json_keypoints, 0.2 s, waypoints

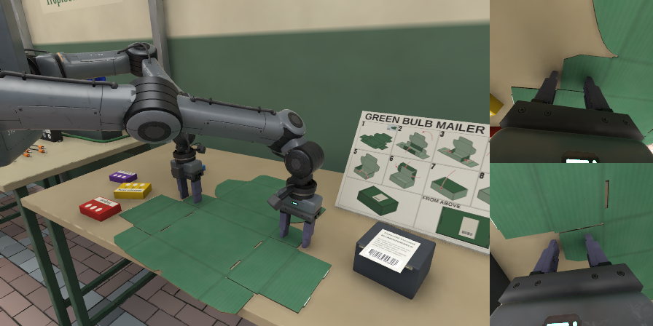R 672 -240 14, -4 5 -100, -57 82 7, 51. L 457 66 14, 4 -5 -100, 58 -82 6, 51. Base. Camera 374 -795 458, 28 89 -37, 95 -31 -3
{"right": {"points": [676.4, -246.1, 134.1, 691.8, -268.9, 12.0, 651.3, -210.7, 16.8]}, "left": {"points": [453.1, 71.8, 133.9, 477.7, 36.8, 16.3, 436.8, 94.7, 12.0]}, "base": [0.0, 0.0, 0.000]}

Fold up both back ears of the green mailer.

{"right": {"points": [669.3, -237.6, 132.1, 683.6, -259.5, 9.8, 643.5, -201.9, 15.0]}, "left": {"points": [459.5, 61.7, 132.8, 484.8, 26.1, 15.7, 444.6, 83.1, 10.6]}, "base": [0.2, 0.0, 0.000]}
